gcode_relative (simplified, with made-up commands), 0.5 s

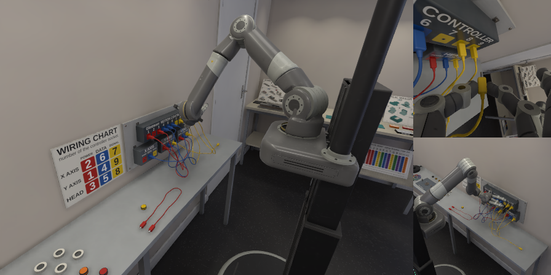R 620 -229 1105, 37 -81 -45, -26 -55 79, 8, tips 0 -17 174, 30 96 176, 0 14 178, -30 106 172. Base. Camera 68 831 1523, 36 -84 -41, -91 -42 6

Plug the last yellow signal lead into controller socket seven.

G91 G1 X29.3 Y21.7 Z-29.3 A-18.1 B-0.4 C25.0 S0.0
